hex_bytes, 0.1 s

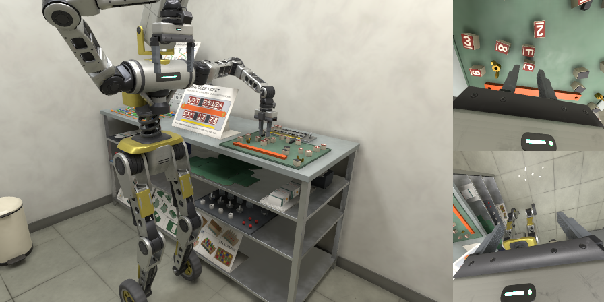R -151 59 878, 0 100 0, -66 0 -75, 110. L 204 404 1417, 0 100 0, 70 0 -72, 37. Base. Camera 1326, 1 34 94, 100 -2 0

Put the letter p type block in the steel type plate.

8008008008008008000007FB805826800800800AA4800800800
